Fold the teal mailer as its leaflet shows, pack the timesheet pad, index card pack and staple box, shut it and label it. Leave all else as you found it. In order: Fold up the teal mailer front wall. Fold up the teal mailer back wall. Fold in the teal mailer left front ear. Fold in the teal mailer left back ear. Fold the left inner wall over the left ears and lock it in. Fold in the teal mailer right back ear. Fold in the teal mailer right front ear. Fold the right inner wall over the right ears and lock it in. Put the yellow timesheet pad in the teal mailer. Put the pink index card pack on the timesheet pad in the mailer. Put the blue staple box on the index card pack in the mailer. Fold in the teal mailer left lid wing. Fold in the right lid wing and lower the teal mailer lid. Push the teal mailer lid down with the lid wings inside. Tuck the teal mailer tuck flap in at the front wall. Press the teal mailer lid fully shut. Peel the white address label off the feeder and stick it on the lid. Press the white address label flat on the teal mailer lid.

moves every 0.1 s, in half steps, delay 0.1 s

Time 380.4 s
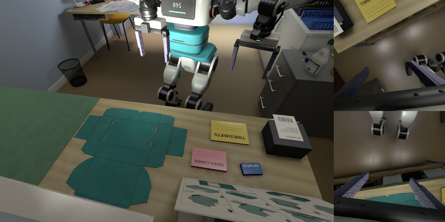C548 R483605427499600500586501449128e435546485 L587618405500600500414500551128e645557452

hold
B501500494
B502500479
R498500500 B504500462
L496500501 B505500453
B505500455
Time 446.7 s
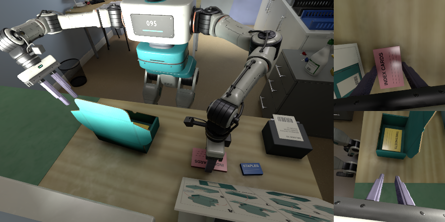C548 R397617372540591486466500406035e361569456 L534652318500600500519500598075e579573377

L498430504
L484422515500502500500e502462504
L469434527500504498500
L445446549500508498500
L423456569500512500500
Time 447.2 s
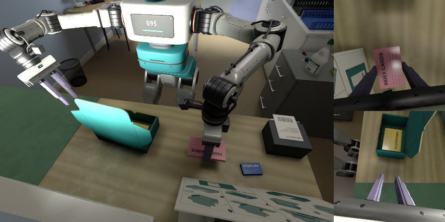C548 R397617372540591486466500406035e361569456 L527634325500600500522500598075e579565378

L412462576500512500500e482476496
L410470574502512500500e469478491
L408480561502508500500e453482485
L403492547502506502500e439488482
L400500534e428492481
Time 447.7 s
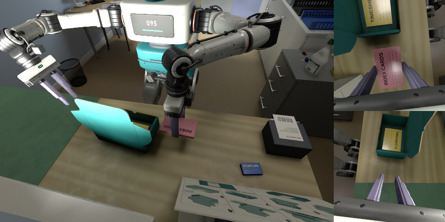C548 R397617372540591486466500406035e361568456 L501627343500600500531500595075e569559376

L399506528e419498482
L397510526e413500485
L397510524e410500491
L397510524500502500500
L397508524
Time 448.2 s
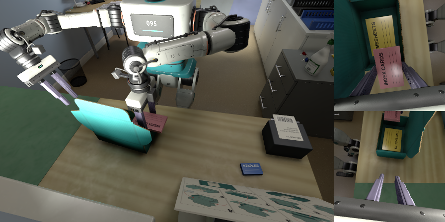C548 R397617372540591486466500406035e361568456 L473629350501600500532499595075e544559372

L397508524
L405508523
L443506512e448500513
L482502502
L500498498
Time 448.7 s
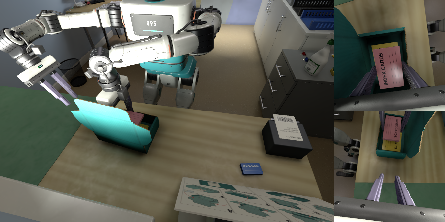C548 R397617372540591486466500406035e361568456 L453631355501600500532500595075e525561375

L502498500500500502500
hold
hold
L499528494
L499558492
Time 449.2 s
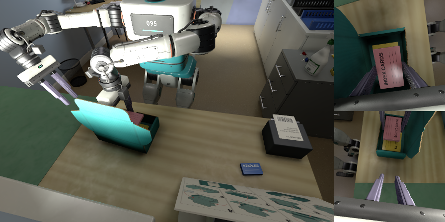C548 R397617372540591486466500406035e361568456 L453633354500600500532500595075e526562375

L499570494
L500564496
L500548498
L500530500500500500513
L500514502
